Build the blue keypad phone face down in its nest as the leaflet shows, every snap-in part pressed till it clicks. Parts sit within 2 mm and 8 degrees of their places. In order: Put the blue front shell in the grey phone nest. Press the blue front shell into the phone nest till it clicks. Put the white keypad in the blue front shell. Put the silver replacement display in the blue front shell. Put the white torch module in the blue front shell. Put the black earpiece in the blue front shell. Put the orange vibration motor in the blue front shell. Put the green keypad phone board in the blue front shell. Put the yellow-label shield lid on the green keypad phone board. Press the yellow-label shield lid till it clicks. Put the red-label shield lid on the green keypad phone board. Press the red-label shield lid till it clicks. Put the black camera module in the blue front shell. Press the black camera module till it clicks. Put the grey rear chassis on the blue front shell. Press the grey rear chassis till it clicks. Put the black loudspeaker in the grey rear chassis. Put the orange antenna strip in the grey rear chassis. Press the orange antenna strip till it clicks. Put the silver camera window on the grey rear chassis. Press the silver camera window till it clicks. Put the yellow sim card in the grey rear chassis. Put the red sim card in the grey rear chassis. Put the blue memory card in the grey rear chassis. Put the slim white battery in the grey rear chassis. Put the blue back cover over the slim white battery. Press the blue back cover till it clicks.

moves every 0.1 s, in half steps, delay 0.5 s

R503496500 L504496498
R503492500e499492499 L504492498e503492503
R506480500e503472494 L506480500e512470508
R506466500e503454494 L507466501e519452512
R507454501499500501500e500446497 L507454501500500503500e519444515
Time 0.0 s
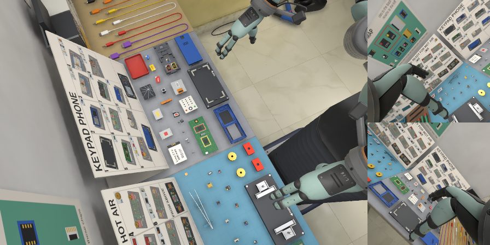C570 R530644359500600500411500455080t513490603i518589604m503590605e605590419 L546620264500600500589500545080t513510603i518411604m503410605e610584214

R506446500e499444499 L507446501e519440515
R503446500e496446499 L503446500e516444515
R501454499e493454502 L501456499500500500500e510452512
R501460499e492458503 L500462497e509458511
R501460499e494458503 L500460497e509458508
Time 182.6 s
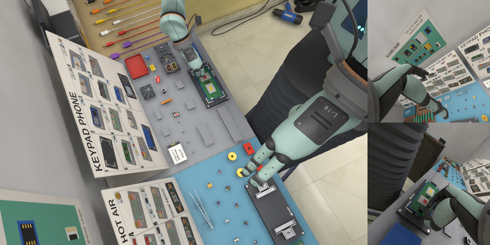C570 R507693371517598507539500408000t514531590i515547592m505536562e499586420 L525584273500600500572500570080t513510603i518411604m503410605e610541256

R501506501m500500498
R501508501t501505497i501494497m500500497
R501512501t502509496i502492496m500500497
R501514501t502509496i502492496m500500497
R501516501m500500497
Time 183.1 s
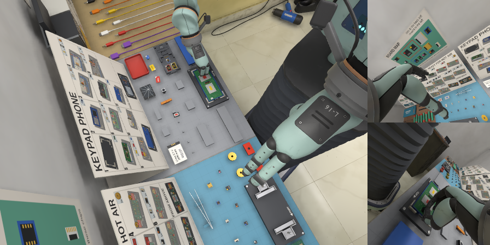C570 R508695372500600500542500409000t514534591i516544592m505536563e502587426 L525584274500600500572500570080t513510603i518411604m503410605e610541256

R501518501
R501520501m500500497
hold
R500518503m500500497
R500510503500500500500
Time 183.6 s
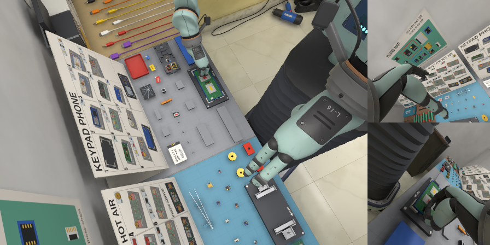C570 R508696372500600500542500409000t514534589i516542590m506536559e501588425 L525584274500600500572500570080t513510603i518411604m503410605e609541256

R500502503
R500494503t501506498i501496498m500500501
R500488500t501501500i500502500m500500504
R496478496t501496501i499507501m500500507
R491474495t500495501i498507501m500500507
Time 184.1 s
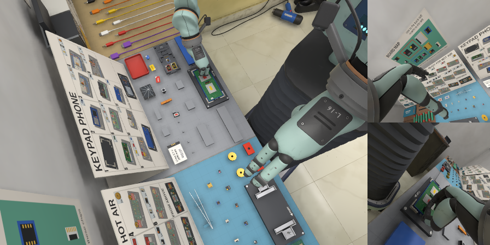C570 R509696372500600500541500409000t514533588i516542589m506536554e501588425 L526584273500600500572500570080t513510603i518411604m503410605e609541256

R496482496i499505501
hold
hold
hold
hold
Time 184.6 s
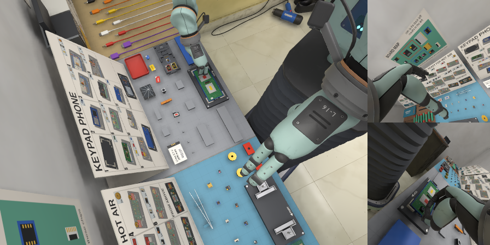C570 R507693372500600500541500409000t515532590i516546591m506536559e502586426 L525584274500600500572500570080t513510603i518411604m503410605e609541256

R503496500
R499496501500508500500
R489496506500522500500
R479496514500540500500
R468496520500556500500
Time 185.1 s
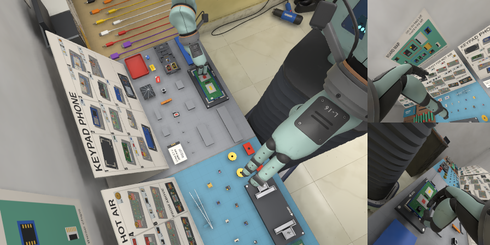C570 R506692371500600500541500409001t514529591i515550592m506536562e502584426 L525584274500600500572500570080t513510603i518411604m503410605e610541256

R464494522499558501500
R471494517500548503500
R478496512501540501500
R479496511500538500500
R478496512499540501500
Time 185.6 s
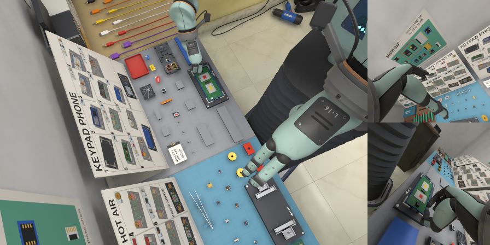C570 R502692373501600500520500402001t514529591i515550592m506536562e504584429 L525584273500600500572500570080t513510603i518411604m503410605e610541256

R474496517499544501500
R470494518499548501500
R466496520500556503500
R460496523500566503500
R457494526500570503500
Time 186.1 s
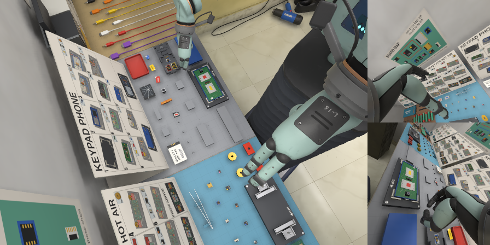C570 R495691377501600500477501403001t514529591i515550592m506536562e512587439 L525584273500600500572500570080t513510603i518411604m503410605e610541256

R459494525501570501500
R468496517501556501500
R479498511500538503500
R489498503500522503500
R497496500
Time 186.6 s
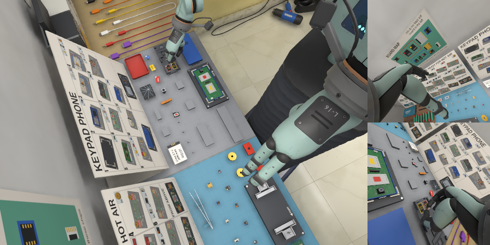C570 R485691383501600500431500428001t514529591i515550592m506536562e525599451 L525584274500600500572500570080t513510603i518411604m503410605e610541256

hold
hold
hold
Rt500498502i499503503m499500502
Rt500489510i499513511m499502515
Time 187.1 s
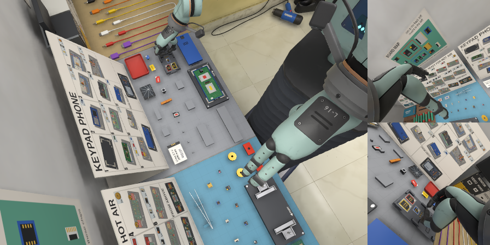C570 R478690387501600500409501460001t514529591i515550592m506536562e532612454 L525584273500600500572500570080t513510603i518411604m503410605e609541256

Rt500477514i499527513m498519534
Rt500469510i500531508m498538537
Rt499472503i501525501m498545526
Rt498483499i504513499m500534510
Rt499491498m501520501
hold
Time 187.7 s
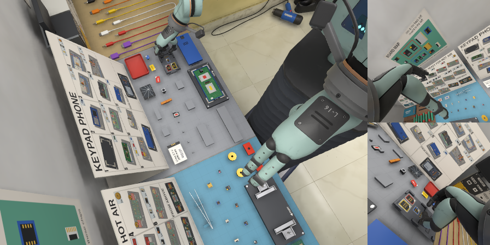C570 R478690387500600500409500459012t514522597i514559600m505536572e533612454 L525584274500600500572500570080t513510603i518411604m503410605e609541256

hold
hold
hold
hold
hold
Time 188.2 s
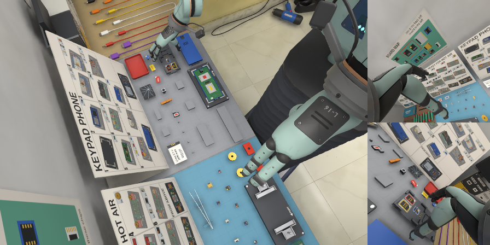C570 R478690387500600500409500459080t513490603i517589604m503587605e533612454 L525584274500600500572500570080t513510603i518411604m503410605e609541256

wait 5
R501504499t500506502i500499501m500497501
R501512499t500511502i500493501m500492500
R501512499m500490500
R503510500i500494500m500495500
R503506500t499501500i500497500m499500500
R503504500t500504500i500497500m500498500
R503504500t500501500
R501504501t500503500i500497500m500498500
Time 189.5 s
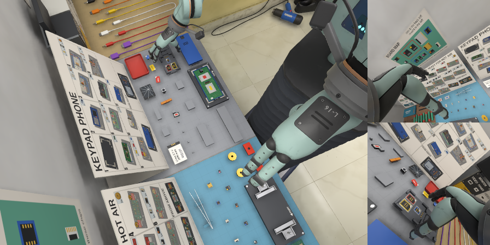C570 R478692387500600500409500459079t513494604i518586605m504586605e533614454 L525584274500600500572500570080t513510603i518411604m503410605e609541256

Rt500499500i500499500m500499500
hold
Rt500501500i500497500m500497500
Rt500504500i500495500m500495500
Ri500495500m500495500
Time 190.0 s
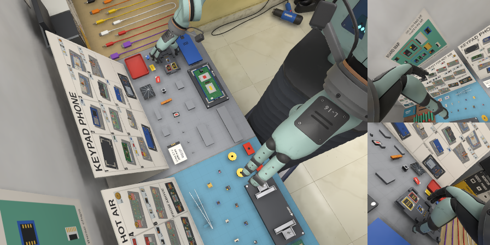C570 R478695387500600500409500459065t513502605i518579605m504579605e533617453 L525584274500600500572500570080t513510603i518411604m503410605e609541256

Rt500503500i500495500m500495500
Rt500503500i500495500m500495500
Rt500503500i500495500m500495500
Rt500503500i500495500m500495500
Rt500499500i500501500m500498500
Rt500504500i500497500
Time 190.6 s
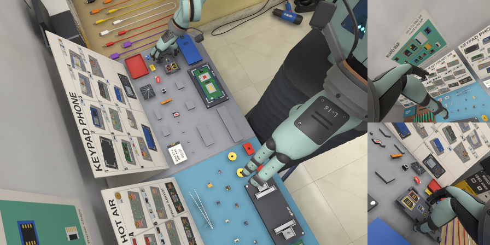C570 R478695387500600500409500459057t513504605i518573605m504574605e533617453 L525584274500600500572500570080t513510603i518411604m503410605e609541256

Rt500507500i500496500
Rt500508500
Ri500496500m500498500
Rt500508500i500495500m500497500
Rt500509499i500494499
Rm500497499
R503496500
R503484500t500510500i500494500
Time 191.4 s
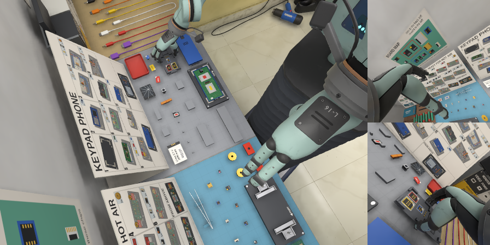C570 R478695387500600500409500459049t513507605i518568605m504569605e533617453 L525584274500600500572500570080t513510603i518411604m503410605e609541256

R506474497t501513499i500492499m500495499
R517470491
R530470479t501515499i500490499m500494499
R544480470
R555490461
R570496450
R584496441
R588496436
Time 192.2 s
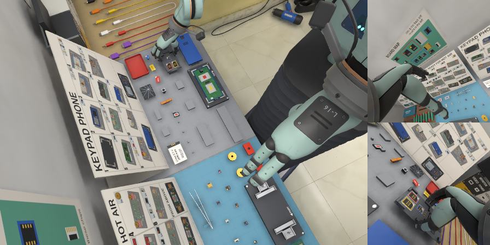C570 R480691386500600500409500459048t513507604i518567605m504568605e534614454 L525584274500600500572500570080t513510603i518411604m503410605e610541256

R583496438e524570471
R571498448e521560471
R556500459e520550472
R543506471
R529512480
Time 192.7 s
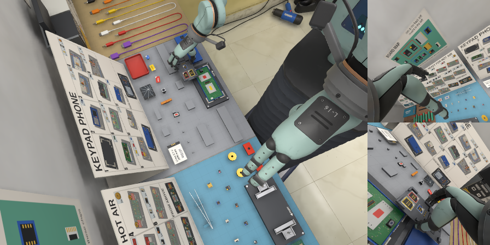C570 R496689374500600500409500460048t513507604i518567605m504568605e538625452 L525584274500600500572500570080t513510603i518411604m503410605e609541256

R517508491
hold
hold
hold
R503498500t502526496i499484497m500491499
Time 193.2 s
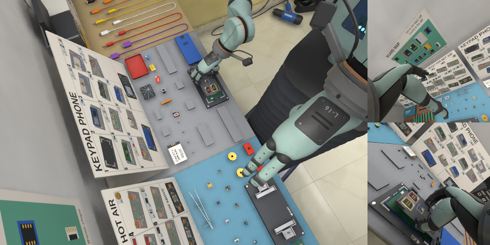C570 R513690361500600500409500460048t513507604i518567605m504568605e545641444 L525584273500600500572500570080t513510603i518411604m503410605e609541256

R501500499t503533493i499479496m500489498
R500502500499502501500t503534492i499478495
Rt503535491i499477494m500488497
R504498501t503536490i499476494m500488497
R503500500t503537490i499475494
R503502500
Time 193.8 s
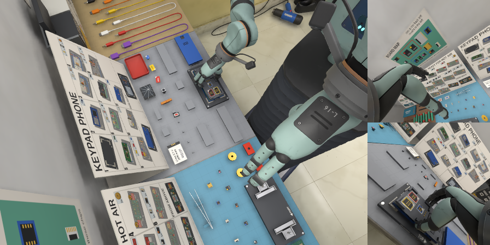C570 R514691360500600500409500459047t513507605i518567605m504568605e546643443 L525584274500600500572500570080t513510603i518411604m503410605e609541256

R503506500t504539489i500474493m501487497
R503510500t504540488
R504514501t504541487i500473492m501487497
R503518500
R503522500t503542486i499472492m500485497
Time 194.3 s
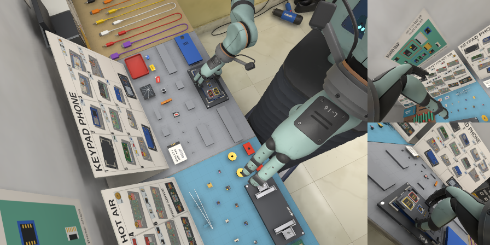C570 R514692360500600500408500460046t513508605i517567605m503567605e547643443 L525584274500600500572500570080t513510603i518411604m503410605e609541256

R503524500
R501526501
R503528503
R503526503
R503516503
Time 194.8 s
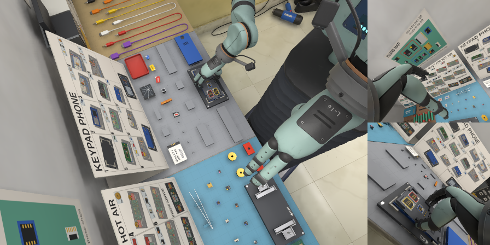C570 R514693360498600499408498460046t513508605i517567605m503567604e547644443 L526584274500600500572500570080t513510603i518411604m503410605e609541256

R503508503
R501502501
R501500501
R503498503
Rt503533493i501479496m501489498
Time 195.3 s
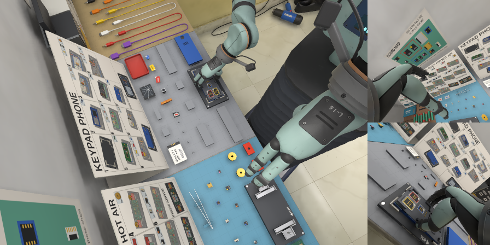C570 R514693359498600499408498460046t512509604i516567605m502567604e547644443 L526584273500600500572500570080t513510603i518411604m503410605e609541256

Rt501511499i500493499m500496499
Rt500499500i499500500m500501500
Rt500499500i499501500
Rt500499500i500502500m500501500
Rt500499500i500502500m500502500
Rt500495499i500505500m500505500
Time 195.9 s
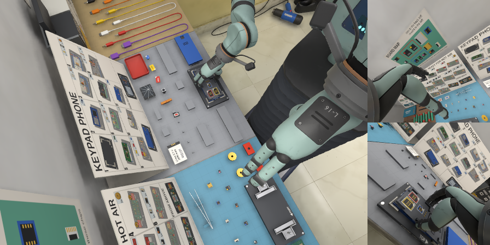C570 R514693360499600500408499460046t512508604i517567605m503567605e547644443 L525584274500600500572500570080t513510603i518411604m503410605e609541256

Rt500492499i501512499m500512500
Rt500494500i501509500m501510500
Rt500498500i501504500m501504500
Ri501499500
R503488500t501502500
R503478500
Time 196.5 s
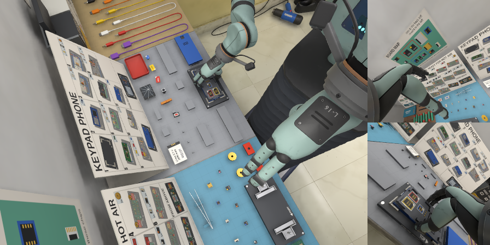C570 R514693360500600500408500460054t512504604i516571605m503571605e547644443 L525584274500600500572500570080t513510603i518411604m503410605e609541256

R503474500e490494502
R503478500
R503486500
hold
R503496500
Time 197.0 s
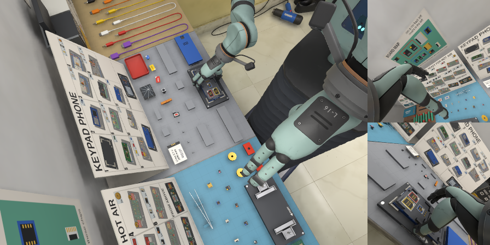C570 R514692360500600500408500460066t512500604i517578605m503579605e547644443 L525584273500600500572500570080t513510603i518411604m503410605e609541256

hold
Rt500505500i500496500m500497500
R503498500t500511500i500490500m500491500
R503498500500498500500t500513500i500487500m500488500
R503498500t500506500i500494500m500489500
R503500500t500504500i500495500m500495500
R504500501t500500501i500499500m500501500
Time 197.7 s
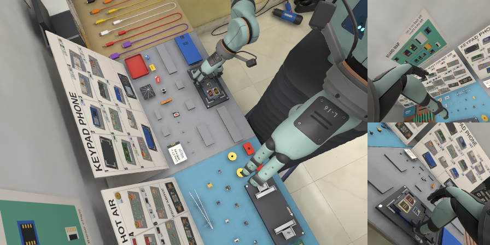C570 R514688360500600500408500460065t513501604i518578605m503579605e546643443 L525584274500600500572500570080t513510603i518411604m503410605e609541256

R504500501t500505500i500496500m500499500
R504500501500498500500t500501500i500498500m500498500
Rt500503500i500498500m500499500
R503498500t500509499i500494500m500497500
R503498500t500502500i500499500m500499500
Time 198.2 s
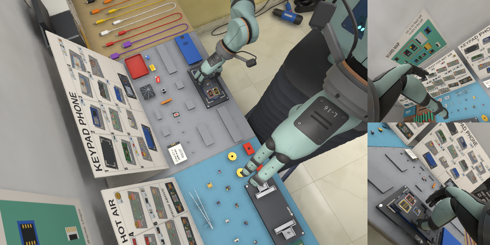C570 R514689360500600500409500459041t513512604i518566605m503566605e546642443 L525584274500600500572500570080t513510603i518411604m503410605e609541256

R503502500t500498500i500502500
R503504500
R503506500
R503506500
R504510501t500499500
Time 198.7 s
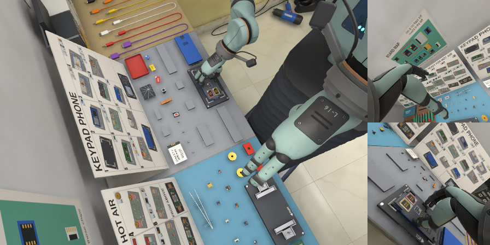C570 R514689360500600500409500459034t513517604i518562605m504565605e546642444 L525584274500600500572500570080t513510603i518411604m503410605e609541256

R504514501
R503518500
R503520500t500498501m500499501
R503524500
R501526501
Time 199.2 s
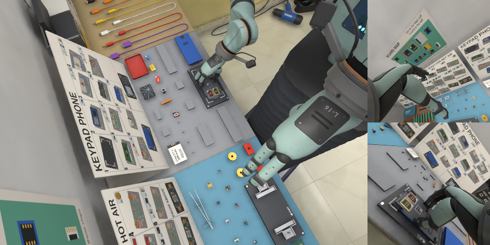C570 R514690360500600500409500459035t513516604i517563605m503564605e546642444 L525584274500600500572500570080t513510603i518411604m503410605e609541256

Ri501501501
R503524503
R503516503t501497502
R501508501t500495502i501503501m501501501
R501500501t500494501
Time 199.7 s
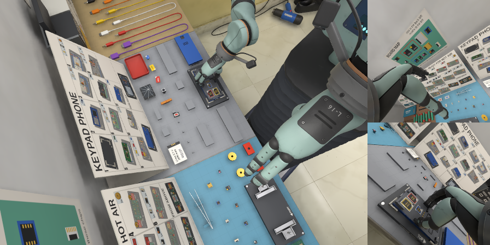C570 R515691360499600499409499459035t512516604i517563605m503564605e546642444 L526584274500600500572500570080t513510603i518411604m503410605e609541256

R503492500t500493500i501503500m500502500
R504482501t500490500i500503499m500505500
R504476501t500497499i500502499
R503482500t500500499i499501500m500502500
Rt500502500
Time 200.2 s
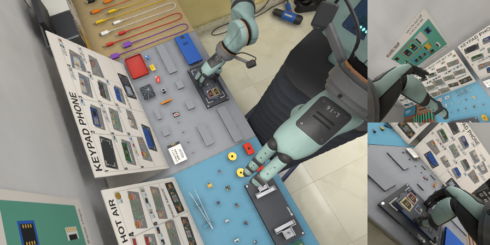C570 R514690360500600500409500459035t513517605i518565606m504564606e546642444 L525584274500600500572500570080t513510603i518411604m503410605e609541256

Rm500499500
Rt500501500
Rt500503500i500497500m500497500
R504502501t500502500i500499500m500499500e494496500
R506506500t500507499i500495499m500497499
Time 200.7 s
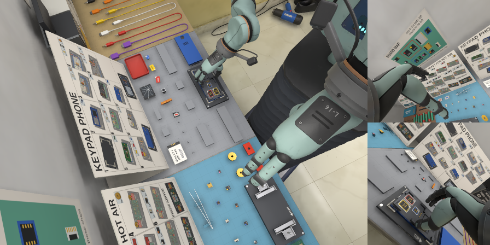C570 R515687360500600500409500459046t513510604i518568605m504568606e546642444 L525584274500600500572500570080t513510603i518411604m503410605e609541256

R503506500t500500499i500499500m500499500
R501506499t500506499i500495499m500497499
R503506500t500500501i500499500m500498500
R503506500t500505500i500497500
R503508500t500499500i500501500
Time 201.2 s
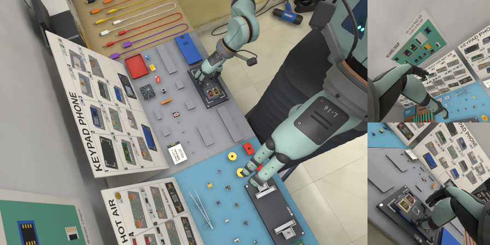C570 R515688360500600500409500459041t513512605i517566606m504566606e546642444 L525584274500600500572500570080t513510603i518411604m503410605e609541256

R503508500
R503512500t500498500
R503516500i500502501
R503520503t500498501i501502501m499501501
R503522503
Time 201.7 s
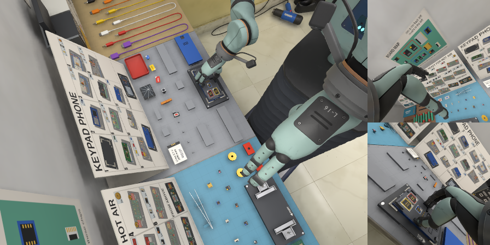C570 R514690360500600500409500459033t513517604i517562605m504563605e546642444 L525584274500600500572500570080t513510603i518411604m503410605e609541256

R501526501t500497501i501503501
R501530501
hold
R500530503t501496502
Rt501495502
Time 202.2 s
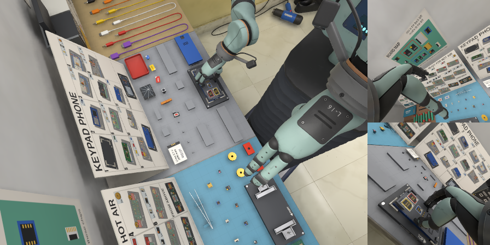C570 R515691360499600499409499459034t513517604i517563605m504563605e546642444 L526584274500600500572500570080t513510603i518411604m503410605e609541256

R499530501i502503501
R499530499t501494501
R497500500500500500500m500500501
hold
Rt500499500
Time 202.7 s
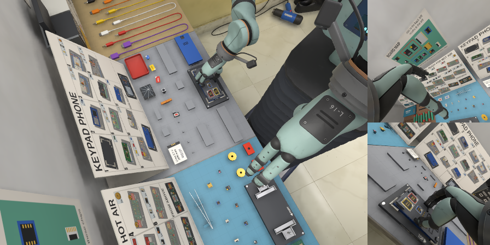C570 R515691360499600499409499459033t512517604i517563605m503564605e546642444 L526584274500600500572500570080t513510603i518411604m503410605e609541256

Rt500502499i499498499m500501500
Rt499504499
hold
R503498500t499497500i500506500m501509501 L503498500
R501494499t499489500i500512500m501516501
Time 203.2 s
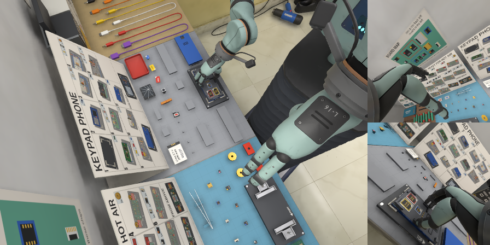C570 R514690360500600499409500458039t513512605i519565606m503562605e546643444 L525584274500600500572500570080t513510603i518411604m503410605e609541256

R503492494t500485500i500515500m501522500
R507494490t500489500i500509500m500512500
R512494487m500502500
R513494485t500499500m499497500
R513496482
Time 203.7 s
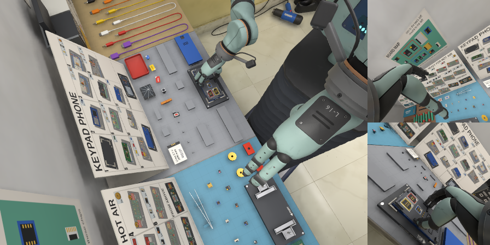C570 R514690360500600499409499458047t512510605i518569606m504570606e546643444 L525584274500600500572500570080t513510603i518411604m503410605e609541256

R512498481
R509500484501500499500m500499500
R509500487
R508500491
R507502495
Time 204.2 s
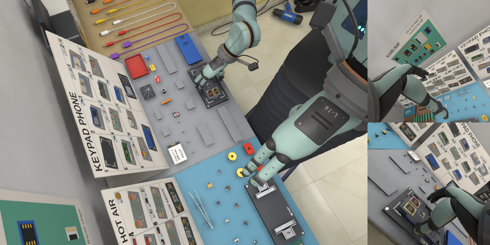C570 R516690356500600499409500458067t512500605i518578606m503580605e547645441 L525584273500600500572500570080t513510603i518411604m503410605e609541256

R504504498
R503508500e494498500
R503510500e494498500
R503510500e499500499
R503508500
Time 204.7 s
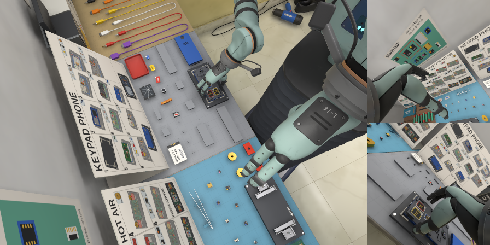C570 R518690353501600500409501459066t512500605i518578606m503579605e548650437 L525584273500600500572500570080t513510603i518411604m503410605e609541256

R503504500
R503500500
hold
hold
Rt500504500i500496500m500495500
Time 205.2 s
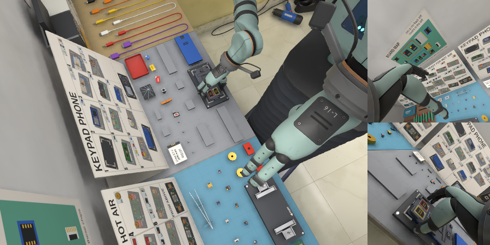C570 R518694352501600500409501458066t512500605i518578606m503579605e548650437 L525584273500600500572500570080t513510603i518411604m503410605e609541256

hold
R503498500t500504500i500496500m500495500
Rt500504500i500496500m500495500
Rt500504500i500496500m500495500
Rt500504500i500496500m500499500
Rt501500500i500501500
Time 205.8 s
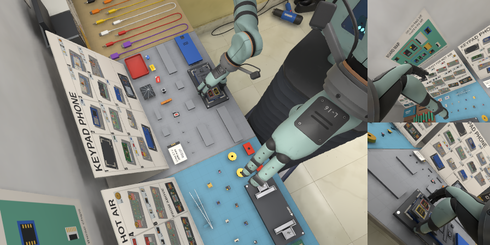C570 R518694352501600500409501459060t512503605i518575606m503575605e548650437 L525584273500600500572500570080t513510603i518411604m503410605e609541256

Rt500503500i500498500m500498500
Rt500507500i500495500m500496500
Rt500508500m500496499
Ri500494500m500495499
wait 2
Rt500504500i500497500m500498500
